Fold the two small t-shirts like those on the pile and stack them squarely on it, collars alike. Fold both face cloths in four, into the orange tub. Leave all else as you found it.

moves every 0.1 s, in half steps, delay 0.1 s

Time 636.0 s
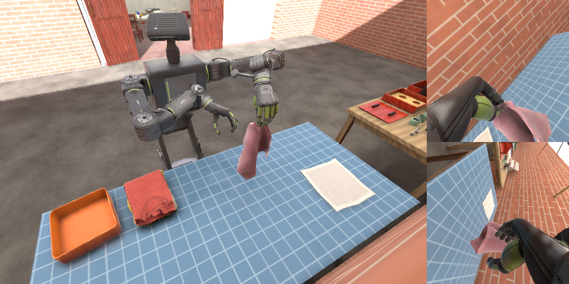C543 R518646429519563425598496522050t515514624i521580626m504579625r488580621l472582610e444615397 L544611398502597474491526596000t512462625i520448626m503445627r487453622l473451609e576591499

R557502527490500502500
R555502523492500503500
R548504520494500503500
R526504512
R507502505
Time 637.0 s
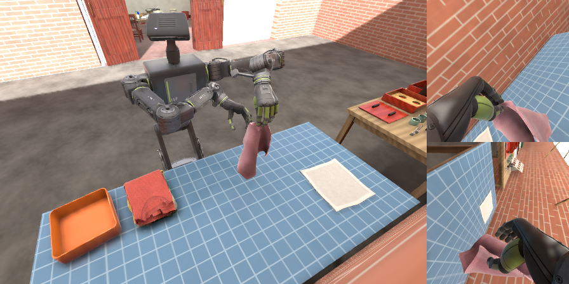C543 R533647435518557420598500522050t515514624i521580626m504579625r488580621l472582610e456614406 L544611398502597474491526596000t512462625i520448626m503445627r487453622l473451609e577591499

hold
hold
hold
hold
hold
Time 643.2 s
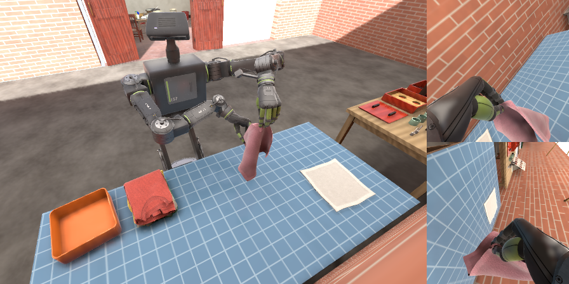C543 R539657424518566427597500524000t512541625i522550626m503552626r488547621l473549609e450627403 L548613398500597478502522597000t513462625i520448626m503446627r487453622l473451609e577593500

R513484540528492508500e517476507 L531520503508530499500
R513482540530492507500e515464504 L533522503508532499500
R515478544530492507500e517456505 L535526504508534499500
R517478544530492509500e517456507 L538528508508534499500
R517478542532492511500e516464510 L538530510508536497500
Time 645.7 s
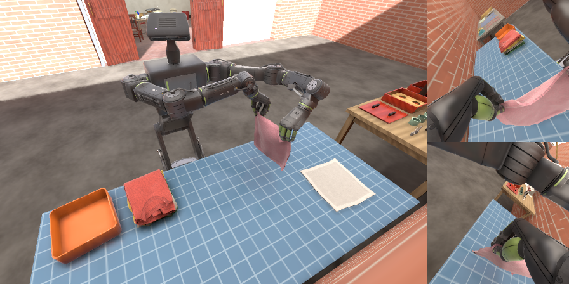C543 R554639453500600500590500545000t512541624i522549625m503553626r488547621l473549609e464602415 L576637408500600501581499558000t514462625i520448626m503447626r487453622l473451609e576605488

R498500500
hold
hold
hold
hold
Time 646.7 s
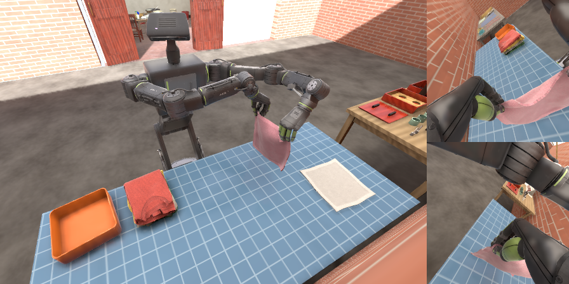C543 R554639453500600500589500545000t512541624i522549625m503553626r488547621l473549609e464602415 L576637408500600501581499559000t514462625i520448626m503447626r487453622l473451609e576605488

hold
hold
hold
hold
hold
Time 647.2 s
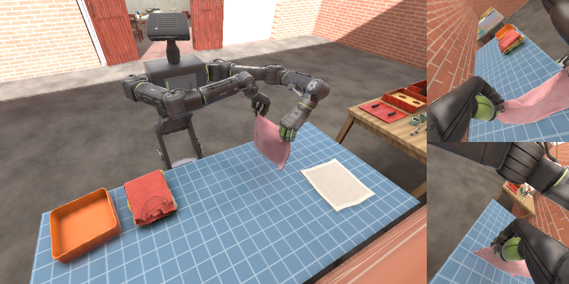C543 R554639453500600500589500545000t512541624i522549625m503553626r488547621l473549609e464602415 L576637408500600501581499558000t514462625i520448626m503447626r487453622l473451609e576605488

hold
hold
hold
hold
hold
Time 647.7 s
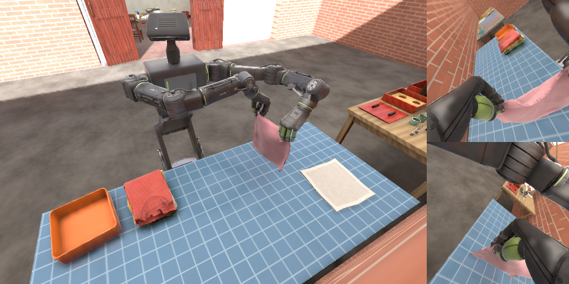C543 R554639453500600500589500545000t512541624i522549625m503553626r488547621l473549609e464602415 L576637408500600501581499558000t514462625i520448626m503447626r487453622l473451609e576605488

hold
hold
hold
hold
hold
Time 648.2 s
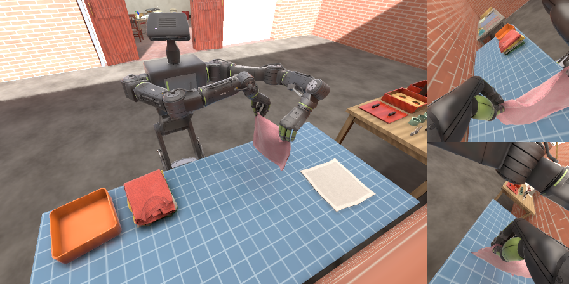C543 R554639453500600500589500545000t512541624i522549625m503553626r488547621l473549609e464602415 L576637408500600501581499558000t514462625i520448626m503447626r487453622l473451609e576605488

hold
hold
hold
R492514499502500498500e490498489 L493514497499502496500
R485526496503500495500e480498479 L488526492501502494500
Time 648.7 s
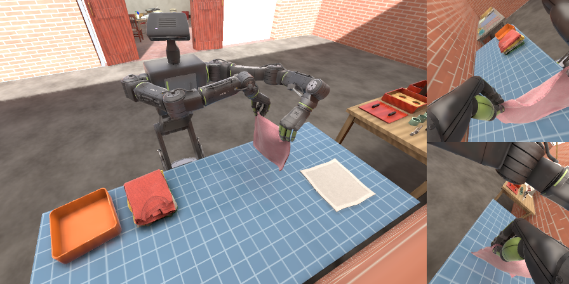C543 R554640453501600500590499545000t512541624i522549625m503553626r488547621l473549609e463602414 L576638408501600501581499558000t514462625i520448626m503447626r487453622l473451609e576605488

R480532491503500493500e477510473 L484532488503502493500
R478532491503500493500e473516472 L482532487503502493500
R476530492503500493500 L478530488503502493500
R474530490505500493500 L476530488505502493500
R469526487505500491500 L469526485505500493500
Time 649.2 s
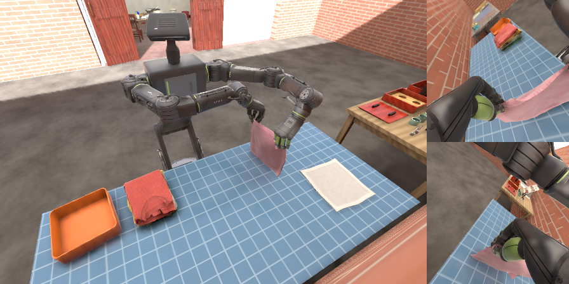C543 R549649451507600504589492544000t512541624i522549625m503553626r488547621l473549609e456606406 L572647405507600504582492557000t514462625i520448626m503447626r487453622l473451609e575607485

R463526484505500491500 L465524484505500493500
R460524480505500491500 L461522482505500491500
R456524481505500491500 L456522481505500491500
R454524479505500491500e450536470 L454524481505500491500
R454524479505500491500 L452524480505500491500
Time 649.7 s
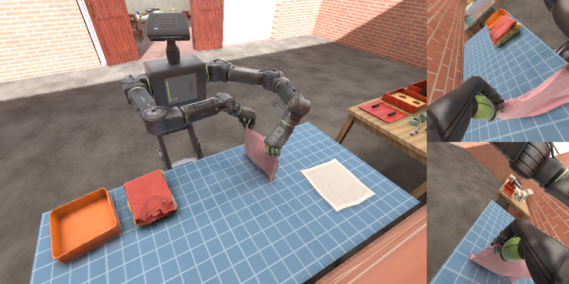C543 R539655446515598508588483544000t512541624i522549625m503553626r488547621l473549609e443613397 L562653399514599509581483556000t514462625i520448626m503447626r487453622l473451609e572608480

R454526479503500491500 L454526479505500493500e485496472
R456530481503500493500 L456530481505500493500
R458534481503500493500 L458532481505500493500
R459538483503498493500 L459536483505500493500
R459536483505498493500 L459534483503500493500
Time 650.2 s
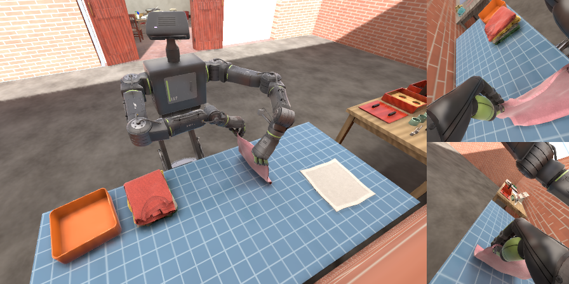C543 R528663440522597511587475543000t512541624i522549625m503553626r488547621l473549609e428621391 L551661394521597514580475555000t514462625i520448626m503447626r487453622l473451609e568609472

R458536481505500493500 L459536483503500491500
R458538481503500493500 L458536481503500493500
R459540483501500494500 L458536481503500493500
R461540482503500493500 L461538482503500493500
R461538484503500495500 L461538484503500495500
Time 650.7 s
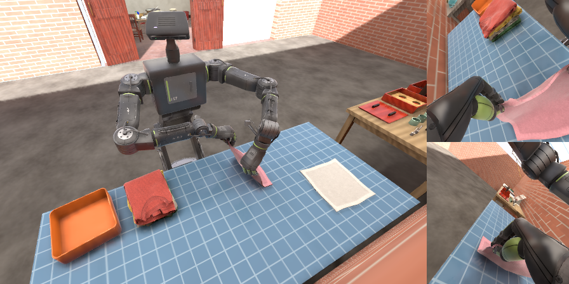C543 R517673435529595514585468542000t512541624i522549625m503553626r488547621l473549609e414630389 L540671388527595518578468554000t514462625i520448626m503447626r487453622l473451609e562613463

R463538484502500498500 L463538484e475510474
R463538484502500498500 L463536484502502498500
R463536484502500498500 L465534484501502496500
R465534484501500496500e460510503 L465534484
R465536486 L465536486500500498500
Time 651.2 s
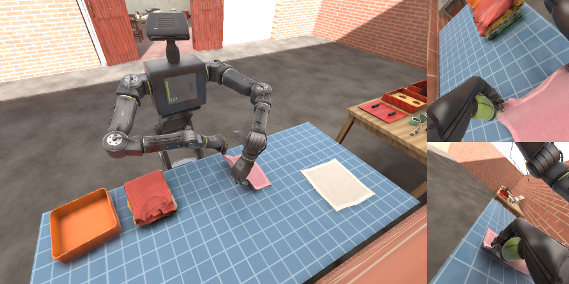C543 R508683430532594516584465541000t512541624i522549625m503553626r488547621l473549609e402635390 L530681383529594519577465553000t514462625i520448626m503447626r487453622l473451609e554617456

R467536485 L467534487502500498500
R469532487500500498500 L467532485
R469532487 L469532487500500498500
R469530487 L472530488
R472530488502500500500 L474530488
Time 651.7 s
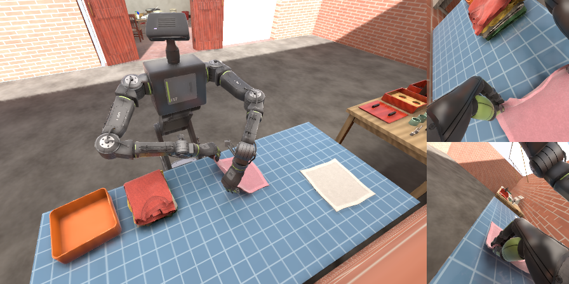C543 R499692426533593516583464541000t512541624i522549625m503553626r488547621l473549609e392640392 L522690379531593520576463553000t514462625i520448626m503447626r487453622l473451609e547622451

R474528490 L474528488
R476528490 L474526490500500498500
R478526491 L476524492
R478522491500500498500 L481522493500500500500
R487514496 L489514496
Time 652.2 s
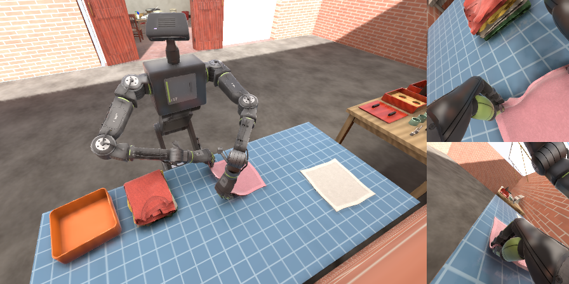C543 R493698423534593517583462541000t512541624i522549625m503553626r488547622l473549609e386644396 L516697376531593521576463553000t514462625i520448626m503447626r487453622l473451609e539626447

hold
hold
L500500502
hold
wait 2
R503500504
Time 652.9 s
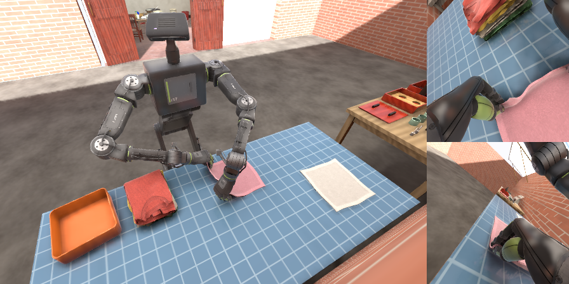C543 R492699423534593517583462541000t512541624i522549625m503553626r488547621l473549609e385645396 L515697376531593521576463553000t514462625i520448626m503447626r487453622l473451609e539627447

hold
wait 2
R498502500t506528487i497485493m501491495r500502500l499502501 Lt504469486i499517493m501509495r500498500l499498500
R498504500t505512494i499500499m501500497r500508501l497509501 L501502504t503486494i500503498m501499498r500490501l498492501
R498504500t503492499i499512500m501511499r499520502l499516501 L499504504502500500500t501505499i501490500m501489499r500486500l499484501
R498504500t503485500i499516501r500515500l500518500 L498504502t501512500i501486500r500485500l500484500
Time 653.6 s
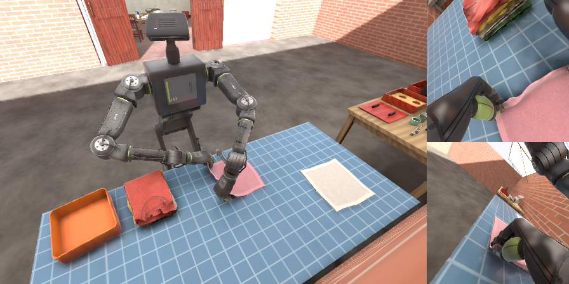C543 R492699423534593517583462541000t512542624i522551626m503555625r487552622l471554610e385645396 L515697376531593521576463553001t514461624i520446626m503445626r487447622l471446610e538627447

R496504501498498500500t503482501i498516500m501513500l501511499 L496504501t501515500i500484500m500488500r501491499l501490499
R496504501t501489501m500507500r501505499l501506499 Lt501510500i500491499m500494500r500492500l501494499
R498504502t500497500i500503499m500503500 L498502502t500503500i500498499l501496499
R498506500 L498502502
R491504497t500501500 L492502499l500499500e491498493
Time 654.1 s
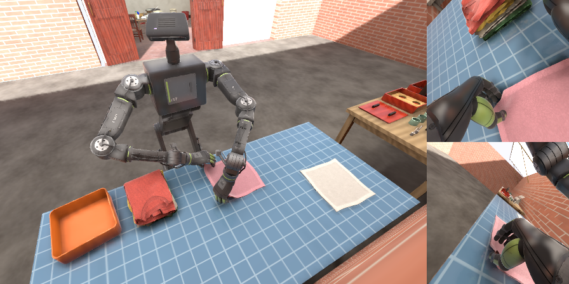C543 R492700422534593516583463542027t515526624i521568625m504568625r488568622l472569609e385645396 L515698376531593521576462553028t515475624i521432625m504432625r487432622l473431609e538627446

R485500494 L485502494t500499500e482496489
R481500493 L480500491
R481502493 L481500493
R483500493 L481500493
R483498493 L481500493
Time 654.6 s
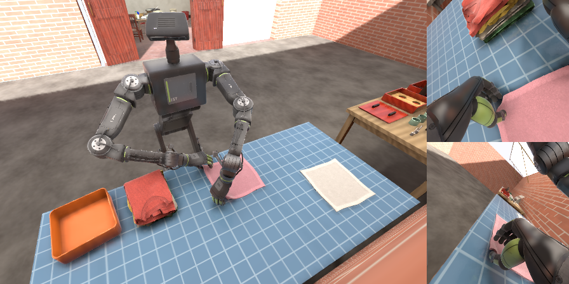C543 R488700420534593516583463542026t515526624i521567625m504568625r488568622l472570609e380645398 L511698374531592522576462552026t515474624i521432625m504432625r487432622l472430609e533627444

R481492493499500504500 L483492493497500505500
R481482493497500509500e490470489 L481482493495500507500
R483476493495500509500e491460485 L482476491495500507500
R483478493495500507500e490466489 L483478493495500507500
R489488496497500505500e493482495 L488486498
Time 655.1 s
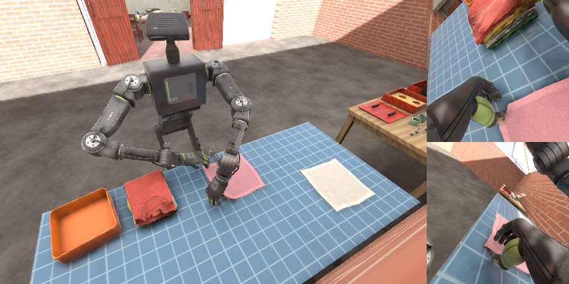C543 R482696417529595514584468543026t515526624i521567625m504568625r488568622l472570609e377638396 L505695371527594519578467553026t515474624i521432625m504432625r487432622l472430609e532626443

Re498498500 L496496501498500502500
hold
R500502502
hold
hold
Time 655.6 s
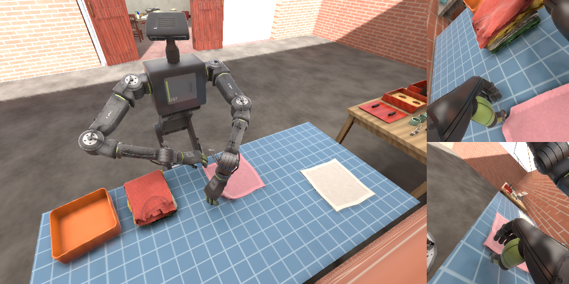C543 R481696417527595513585469543026t515526624i521567625m504568625r488568622l472570609e377638396 L504693371526595518578469554026t515474624i521432625m504432625r487432622l472430609e532625443

R500480500499508504500t500496500i500504500m500504500r500504500l500504500 L516486512498492502500t500504500i500496500m500496500r500496500l500496500
R500460498497516509500 L532470521495484507500
R502450498496520511500 L543460527493480509500
R504452497496522511500 L543460529491480510500
R505458495498526512500 L542464532491478510500e570472543
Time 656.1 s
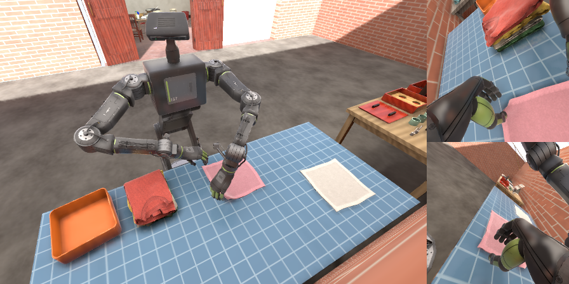C543 R481686416522597507592477532034t515522624i521571625m504571625r488572622l472573609e376630393 L512686376518597516572476565034t515477624i521428625m504429625r487428622l472426609e547622451

R505464493498528512500 L542468532493476509500e565472550
R507476493498528511500 L544478531493476507500e557486549
R511486490498530511500 L544486533493474505500e554492554
R514492486500532510500 L542492536493472505500e550488555
R517494481500532510500 L541494538493472505500
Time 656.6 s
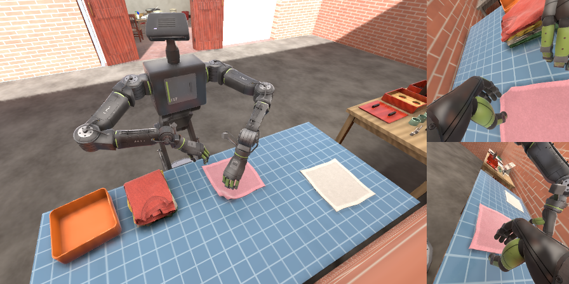C543 R483680412513599501599487506034t515522624i521571625m504572625r488572622l472573609e380628392 L523680384508599512555486582034t515478624i521428625m504429625r487428622l472426609e563617465

R519494479500534510500 L537494538491470506500
R520496476502536510500e543498491 L537496540491468506500
R524496474502536510500 L536496543490468504500
R524496472502536510500 L534496543490468504500
R522498474501536508500 L530498544492468503500
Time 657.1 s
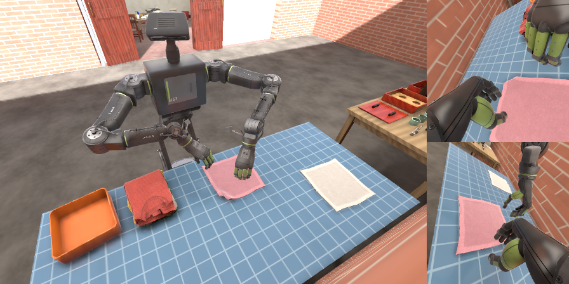C543 R489679405503600500596497473034t515522624i521571625m504572625r488572622l472573609e391628389 L533679395502600504529496596034t515478624i521428625m504429625r487428622l472426609e574614482

R522498476501536506500 L527498542494468503500
R521500480500536502500 L525500540496468501500
R518502485500534500500 L523500539498468500500
R518506489500534500500 L520500535498468500500
R521508492500534500500 L520502533500468500500
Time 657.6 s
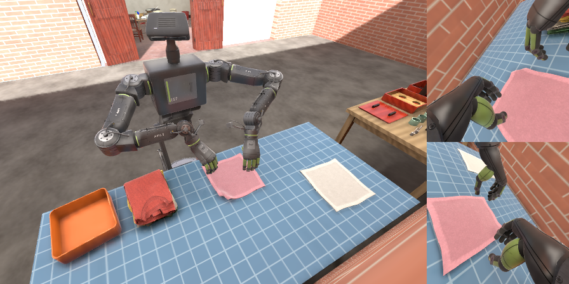C543 R495679399500600500582500443034t515522624i521571625m504572625r488572622l472573609e401631389 L540678405500600500499500600034t515478624i521428625m504429625r487428622l472426609e578615494

R524512496500532500500 L517506530500470500500
R526514498498532500500 L513510528500470498500
R524518500498530500500 L511514529500472498500e502500510
R525518502500528500500 L509514527500474500500e502504510
R525518502500528500500e548510510 L508514525500476500500e501508508
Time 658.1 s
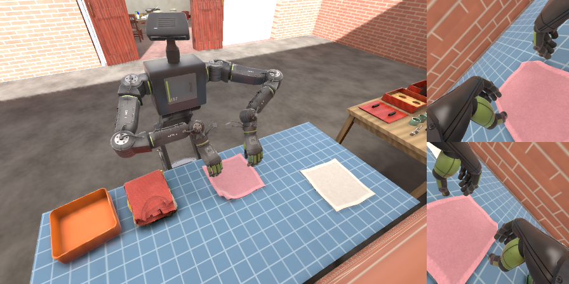C543 R502683399500600500562500421034t515522624i521571625m504572625r488572622l472573609e414636391 L544681412500600499472501596034t515478624i521428625m504429625r487428622l472426609e579617499

R523520504500526500500 L506518523502476500500
R521518505498524500500 L506516521502478500500
R517518505498520500500 L503514518500482500500
R511510504500512500500 L500508512500488500500
hold
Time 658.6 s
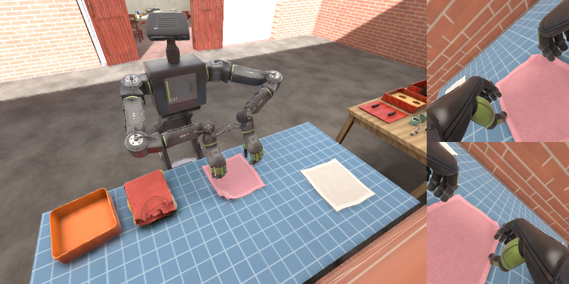C543 R508687399500600500545500411034t515522624i521571625m504572625r488572622l472573609e424639394 L546685417500600500455500589034t515478624i521428625m504429625r487428622l472426609e579619501

R498500500
L498500500
hold
hold
R498500500
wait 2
R496518499t500503500r500498500l500499500 L498518498t500497500r500502500l500501500
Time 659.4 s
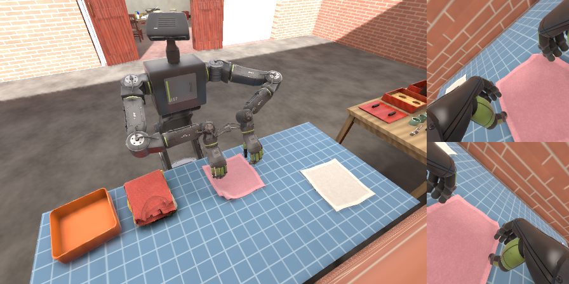C543 R508687399500600500545501411034t515522624i521571625m504572625r488572622l472573609e424639394 L546685417500600500455499589034t515478624i521428625m504429625r487428622l472426609e579619500

R497538496t501509499i500497500m500498500 L497538494t501492499i500503500m500502500
R497550496t500503500i500499500m500499500 L497550492500502498500t500497500i500501500m500501500
R498552498498500498500t500509498i500495499m500497499 L497554492t501493499i500504500m500502500
R498550498t499496501i500500501m500500501e497518509 L497550492t500504500i500500501m500501500
R498542498i500501501m500500501e499512506 L499542492
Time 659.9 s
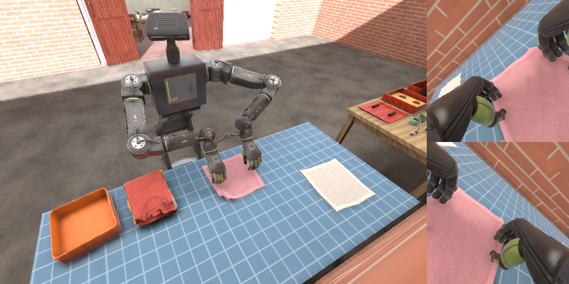C543 R507699398500600500545500411023t515530623i521568625m504569625r488570622l472573609e423644396 L545697415500600501456500590025t516471624i521431625m504430625r487430622l472427609e577626497

R498524498 L499524496t499505501i500499500
R498510500 L498510500
hold
hold
R498502502 L498502502
R500508502 L498508502
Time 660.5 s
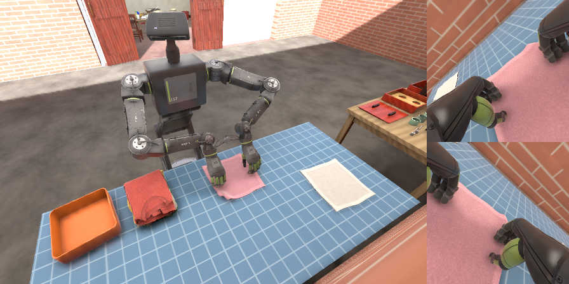C543 R507702398500600500545500411030t515524625i521570626m504570626r488570622l472573609e423645397 L546700414500600500456500590031t515476625i521430625m504431625r487430622l472427609e577627496

R500512502 L498512502498500500500
R498514502500502500500 L498514502
R498514502 L498512502
L498512502m500499500
Rt501500500i500501500
